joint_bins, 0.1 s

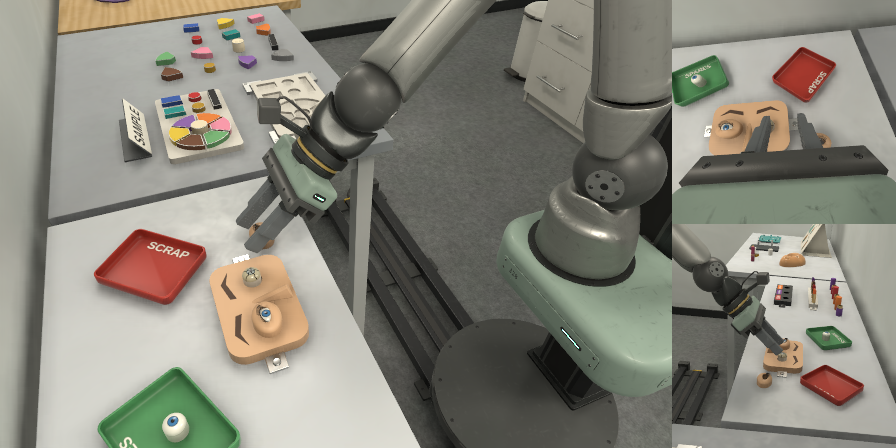R joints -117 -12 -127 128 -64 0 -131, 552 -92 73, 71 0 -71, 0 -100 0, 38. Torso joints 344. Camera 619 379 513, -27 -68 -68, -93 37 0

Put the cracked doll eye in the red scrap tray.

101 131 100 129 140 122 121 87 128
